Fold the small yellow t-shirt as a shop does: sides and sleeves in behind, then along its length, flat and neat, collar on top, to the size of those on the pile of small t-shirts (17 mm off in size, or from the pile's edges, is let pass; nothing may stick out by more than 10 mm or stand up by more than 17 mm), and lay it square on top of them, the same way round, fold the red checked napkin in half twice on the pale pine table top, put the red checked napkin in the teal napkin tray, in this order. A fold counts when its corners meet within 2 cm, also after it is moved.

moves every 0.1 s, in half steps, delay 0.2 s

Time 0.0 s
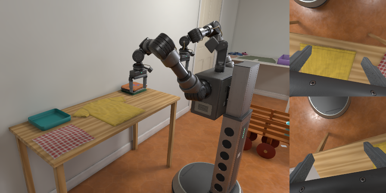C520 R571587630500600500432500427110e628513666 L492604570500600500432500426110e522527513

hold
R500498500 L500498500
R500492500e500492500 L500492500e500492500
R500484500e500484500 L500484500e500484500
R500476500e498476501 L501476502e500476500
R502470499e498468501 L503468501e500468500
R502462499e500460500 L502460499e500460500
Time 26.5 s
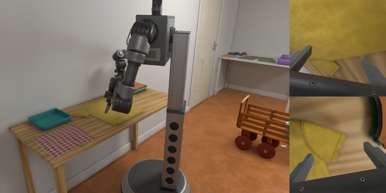C520 R453644689500600500563500578110e494564730 L449651603472594519495519402110e476605517

L685492566471568477500e563510605
L654480552478560480500e556504588
L619478537483548486500
L582480523488534491500
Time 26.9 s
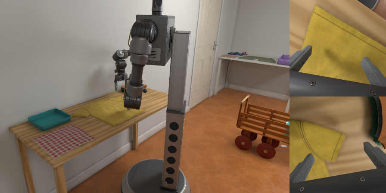C520 R453644689500600500563500578110e494564730 L488651618495600505451502413110e488607538

L546486513493520495500
L517492506498508497500
L503498501
hold
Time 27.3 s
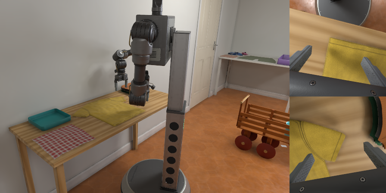C520 R453644689500600500563500578110e494564730 L500648621499600500437500422110e493607545

hold
hold
R500504500500500500477 L500504500500500500477
R500508500500500500470e498496501 L500508500500500500470
R500516500e497494502 L500512500
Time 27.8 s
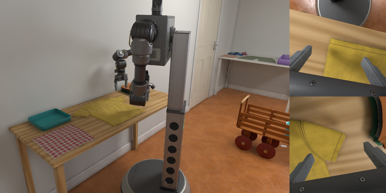C520 R453644689500600500563500578110e494564730 L500648621500600500437500422110e493607545

R499520503500500500469e497496502 L500514500500500500480
R499524503e497500499 L500518500
R499526503500500500489e499500498 L500522500500500500491
R498528501e498502497 L500522500
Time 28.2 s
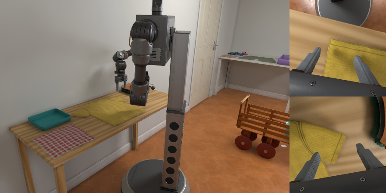C520 R453648689500600500563500578071e493564730 L500651622500600500437500422070e494607545

R498528501500500500491e498504497 L500522500500500500490
R498528501e500506496 L500522500
R498526501501500502491 L500522500500500500491
R498528501 L501522502
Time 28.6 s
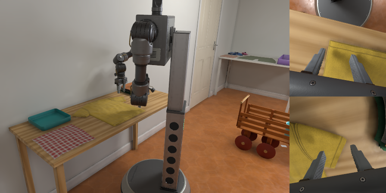C520 R452654690501600500563500578053e493564729 L500656622500600500437500422051e495607544

R498528501500500500493 L501522502500500500493
R498524501 L501520502
R498522501500500500497 L500518500500500500497
R498516501 L500514500
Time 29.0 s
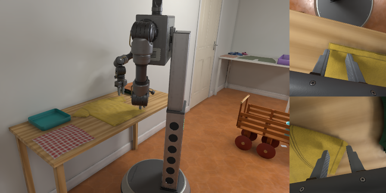C520 R452659690500600500563500578037e493567727 L500660622500600500437500422035e496607545

R500512500 L500508500
hold
L500502500
hold
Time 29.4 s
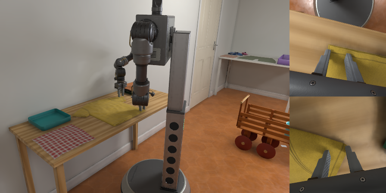C520 R452663690500600500563500578034e493568726 L500663622500600500437500422032e497607545

hold
R500500500
L500500500
R500504500 L500502500
R500506500 L500504500
L500506500
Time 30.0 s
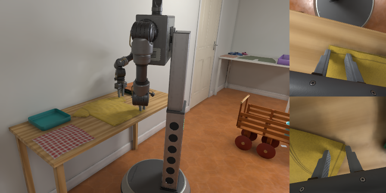C520 R452663690500600500563500578034e493568726 L500663622500600500437500422032e497607545

R500504500 L500506500
R500506500 L500506500
L500506500
R500504500 L500506500
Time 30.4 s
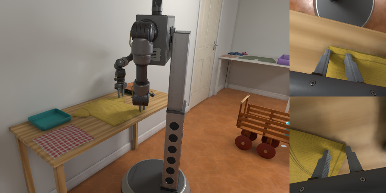C520 R452664690500600500563500578034e493568726 L500664622500600500437500422032e497607545

R500504500 L500504500
R500506500 L500504500
R500506500 L500506500
R500506500
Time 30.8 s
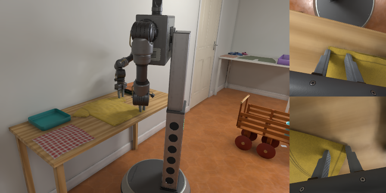C520 R452665690500600500563500578034e494569726 L500665622500600500437500422032e497607545

hold
hold
L500504500
hold
hold
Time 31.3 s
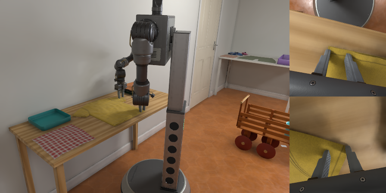C520 R452665690500600500563500578034e494569726 L500665622500600500437500422032e497607545

hold
R499504498498500501494 L499504498500500500494
R498504497 L498504497
R498504497500500500490 L495506496500500500493
R497504495
R497504495500500500495 L497504495502500499497
R495506496 L494504494
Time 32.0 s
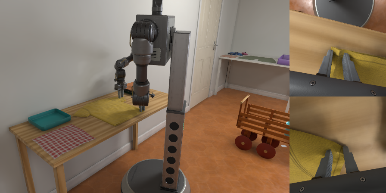C520 R451665690500600500563500578024e493569725 L499665622500600499437499422022e497607545

R495504496500500500496 L494506494500500500496
R494504494 L494506494
R495504496500500500495 L494506494500500500496
R496504493
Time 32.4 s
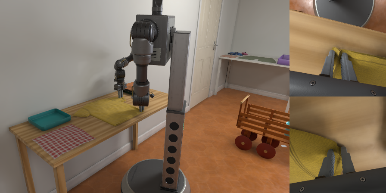C520 R451665689500600500563500578016e492569725 L499665621500600500437500422015e497607544

R496504493500500500496 L496506493500500500496
R494506494 L493506492
R495504496 L493506492
hold
